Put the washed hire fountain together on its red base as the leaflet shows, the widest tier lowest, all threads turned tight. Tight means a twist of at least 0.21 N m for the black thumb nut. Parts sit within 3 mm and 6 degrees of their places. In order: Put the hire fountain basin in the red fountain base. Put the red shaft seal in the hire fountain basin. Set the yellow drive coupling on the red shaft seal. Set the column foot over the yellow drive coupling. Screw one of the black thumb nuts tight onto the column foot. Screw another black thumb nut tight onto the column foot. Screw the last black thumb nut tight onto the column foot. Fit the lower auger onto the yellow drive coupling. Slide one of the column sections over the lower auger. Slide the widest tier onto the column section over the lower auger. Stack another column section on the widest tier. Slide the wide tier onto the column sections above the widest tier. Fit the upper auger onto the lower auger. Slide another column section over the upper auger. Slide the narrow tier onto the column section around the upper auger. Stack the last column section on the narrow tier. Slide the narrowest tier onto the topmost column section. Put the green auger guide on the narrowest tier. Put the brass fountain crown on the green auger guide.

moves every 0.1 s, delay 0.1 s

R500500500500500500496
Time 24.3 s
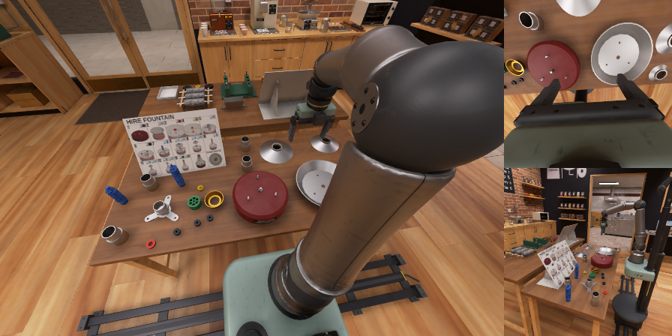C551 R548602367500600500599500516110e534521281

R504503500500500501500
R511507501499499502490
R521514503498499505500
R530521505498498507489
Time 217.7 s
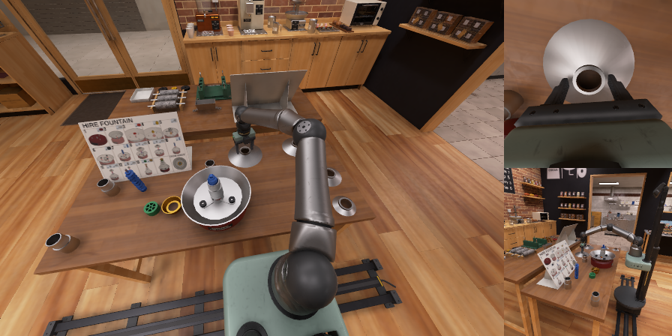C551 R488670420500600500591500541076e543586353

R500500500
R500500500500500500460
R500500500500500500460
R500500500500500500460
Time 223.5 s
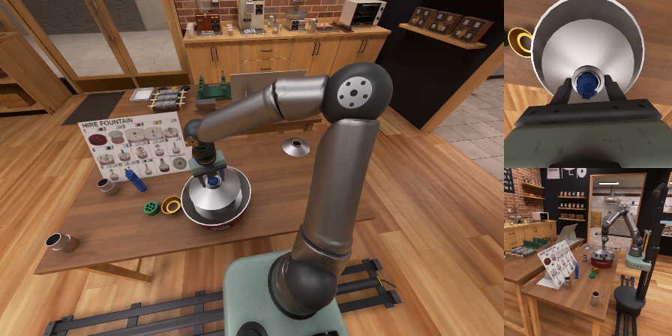C551 R462633340500600500591500541062e540536315

R500509500
R500508500
R500504500
hold
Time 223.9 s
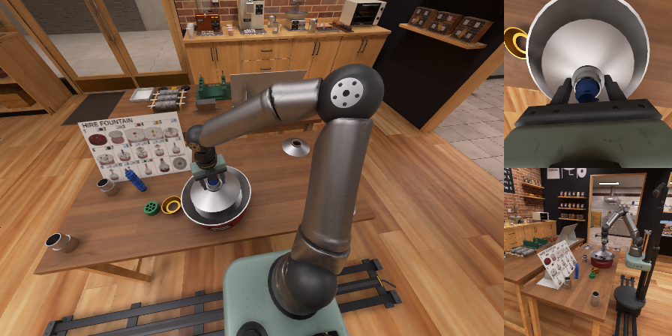C551 R462638340500600500591500541062e539537317

R500500500
hold
R500501500500500500515
hold
hold
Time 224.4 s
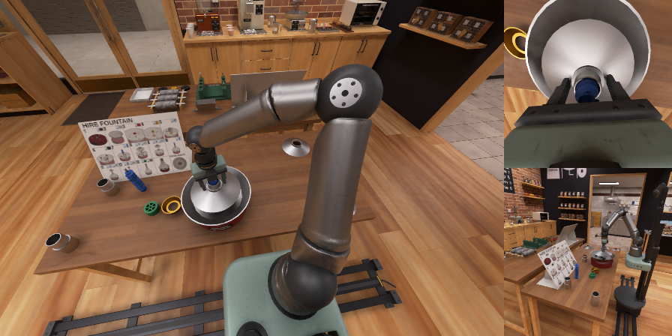C551 R462638340500600500591500541077e539537318

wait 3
Re498497497
Re492491489
Re486487482
Re484487480
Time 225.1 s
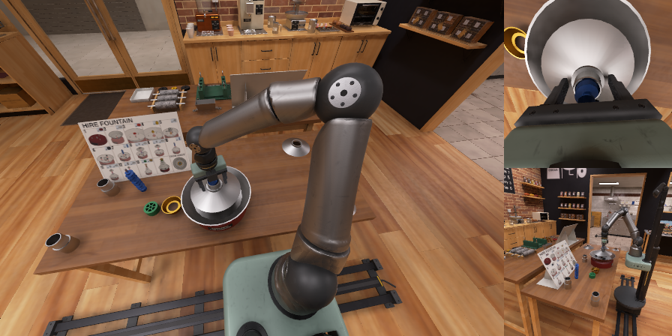C551 R462639340500600500591500541077e537536316

Re487490483
hold
hold
R500491500e505499499
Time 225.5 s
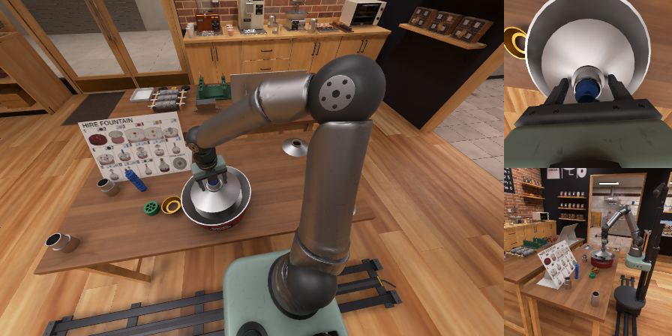C551 R462638340500600500591500541077e532531309

R500481500e510498497
R501471500
R500465500
R500464500
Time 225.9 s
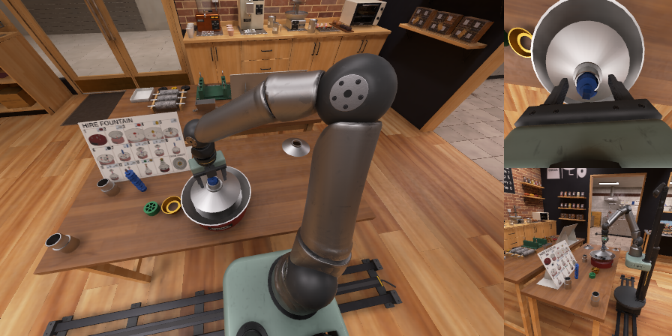C551 R462631340500600500591500541077e535530307

R500467501
R500475500
R500483500
R500492500
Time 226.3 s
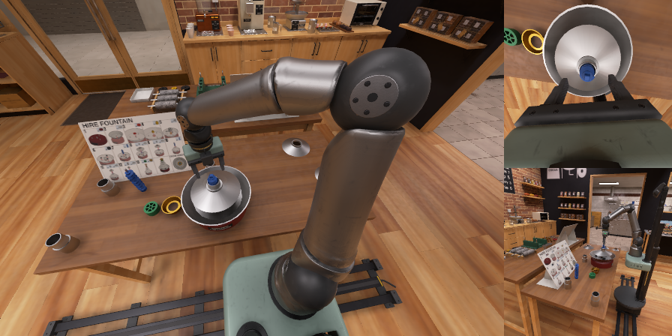C551 R462617340500600500591500541077e537527300

hold
hold
hold
R500500500
R500498501
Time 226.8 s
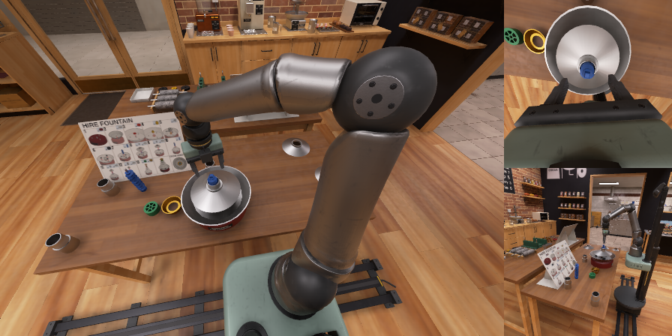C551 R462615340500600500591500541077e537527299

R500495502501500501500
R500492503502501501500
R500489504502501501500
R499487505503501502500
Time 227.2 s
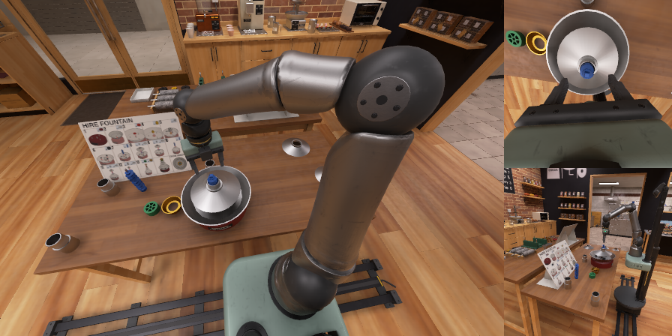C551 R462612341499600502592500540077e537526297

R499484506504501503500
R500481506505501502500
R500479507505501502500e502496486
R499477506506501502500e502496485
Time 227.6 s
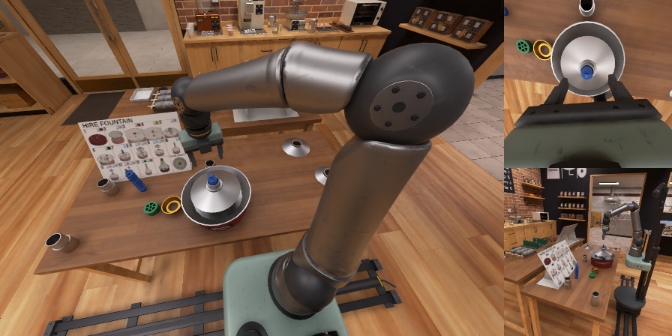C551 R462605344496600508592500539077e538524292

R499475507506501502500e499495482
R498475506507501502500e496494479
R497475506507501501500e494495479
R497475505507501501500e491495479
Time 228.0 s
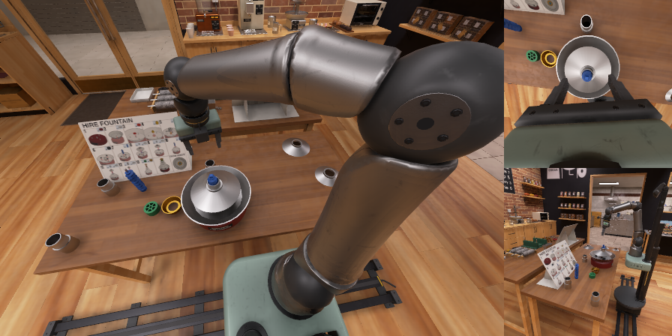C551 R461594346493598518593500538077e537522284

R495476505507500500500e489496478
R494478505507500499500e485496479
R492481505507500499500e482497481
R491485505506500498500e480498483
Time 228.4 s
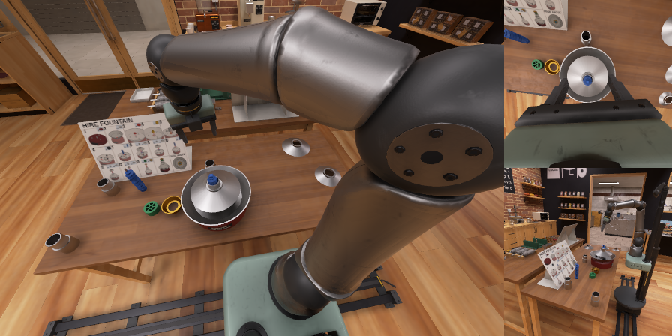C551 R459583349493596529593495537077e533520275

R490488506506500497500e477500486
R488492506505499497500e475501488
R487496507504499496500e473502492
R486501509503500496500e471504497
